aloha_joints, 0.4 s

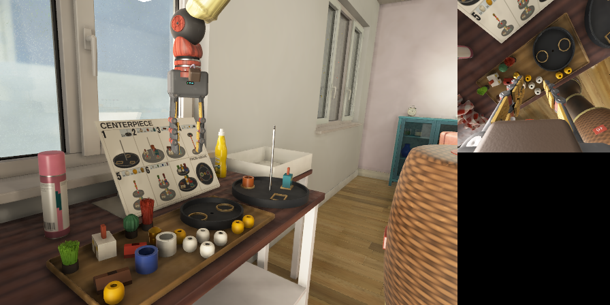R joints -7 26 28 80 0 47 44, 658 80 244, -1 -1 -100, -59 -81 1, 47. Torso joints 328. Base. Camera 198 611 361, 53 -83 -19, -84 -54 4
[-0.128, 0.446, 0.489, 1.397, -0.007, 0.814, 0.760, 0.36, 0.328, 0.000, 0.000, 0.000]

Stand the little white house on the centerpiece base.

[-0.250, 0.602, 0.454, 1.247, 0.003, 0.833, 0.734, 0.36, 0.328, 0.000, 0.000, 0.000]
